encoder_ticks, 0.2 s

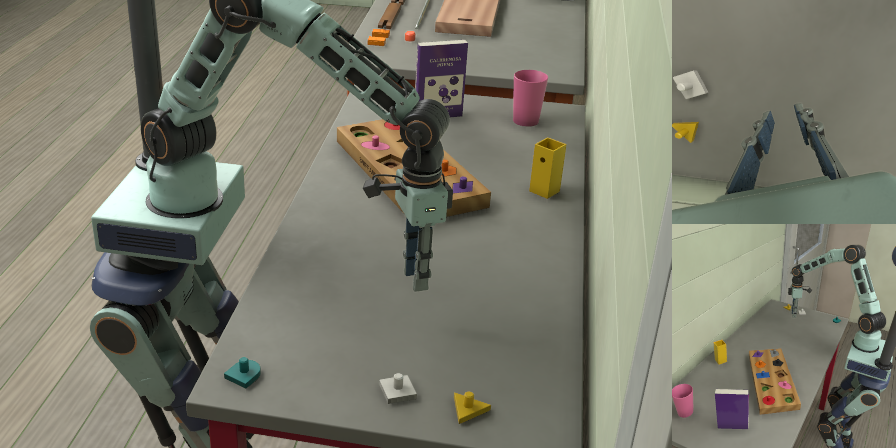R joints 32 28 19 97 -11 56 -36, 510 -149 1008, 0 1 -100, -45 89 1, 38. Torso joints 378. Base. Camera 677 -1547 1949, -19 84 -52, 98 22 1
2414,2371,2269,3154,1927,2689,1640,38,378,0,0,2048

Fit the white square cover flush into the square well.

2460,2408,2247,3100,1923,2702,1585,38,378,0,0,2048
